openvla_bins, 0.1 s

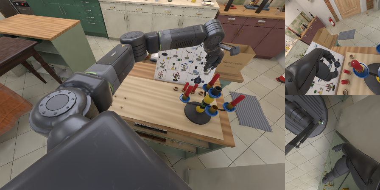R 247 625 428, -47 88 -5, 42 27 87, 96, tips 15 -12 123, 24 105 124, 6 106 125, -10 40 66, -21 39 60. L 366 -149 581, 1 60 80, -88 39 -28, 32, tips 15 -24 124, 24 -70 125, 6 -70 125, -10 -40 65, -21 -39 59. Base. Head 44 53. Camera 1452, 0 -60 -80

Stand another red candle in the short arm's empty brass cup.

128 128 128 128 128 128 255 128 128 128 128 128 128 128 128 128 128 128 128 128 128 128 128 137 143 128 133 136 83 128 128 128 128 128 128 128 128 128 128 128 128 128 128 128 128 128 128 128 128
